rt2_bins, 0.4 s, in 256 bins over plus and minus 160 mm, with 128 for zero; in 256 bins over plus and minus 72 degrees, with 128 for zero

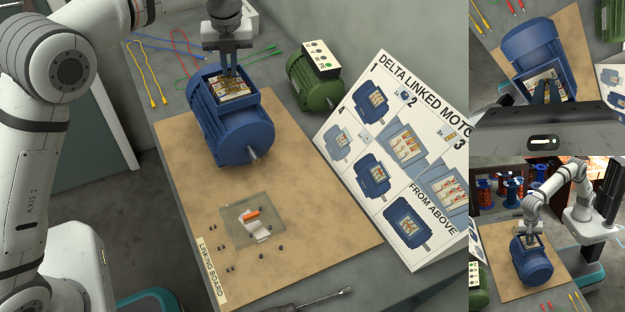R 601 324 241, 0 1 -100, 93 -36 0, 9. Base. Camera 374 -309 754, 21 59 -78, 92 -39 -5

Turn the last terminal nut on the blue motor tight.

0 128 128 128 128 129 40 255 128 128 128
